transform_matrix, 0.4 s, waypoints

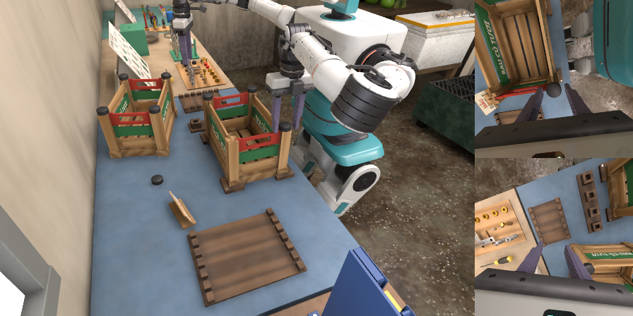R 458 -450 219, 0 0 -100, 43 90 0, 56. L 270 124 192, 0 0 -100, -100 1 0, 56. Base. Camera 632 772 667, -24 -73 -64, -95 31 -1
right matrix: -0.904 0.428 0.000 0.458 0.428 0.904 0.000 -0.450 0.000 0.000 -1.000 0.219; gripper: 0.056
left matrix: -0.011 -1.000 0.005 0.270 -1.000 0.011 -0.001 0.124 0.001 -0.005 -1.000 0.192; gripper: 0.056
base: 0.000 0.000 0.000

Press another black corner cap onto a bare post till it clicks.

left matrix: -0.011 -1.000 0.003 0.270 -1.000 0.011 0.000 0.124 0.000 -0.003 -1.000 0.208
